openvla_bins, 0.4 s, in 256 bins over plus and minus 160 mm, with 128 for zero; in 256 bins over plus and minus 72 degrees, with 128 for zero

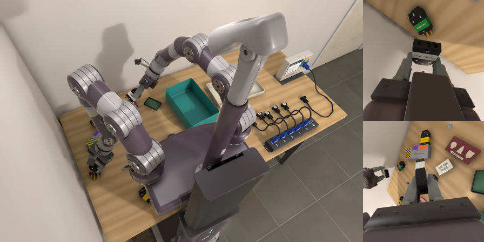R -216 -129 1291, -60 68 42, 14 -43 89, 23. L -380 196 1166, -46 64 61, 76 64 -10, 49. Base. Camera 2044, 7 -54 -84

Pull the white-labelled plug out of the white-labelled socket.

131 129 134 129 132 130 0 130 188 154 113 136 122 107 128 128 128
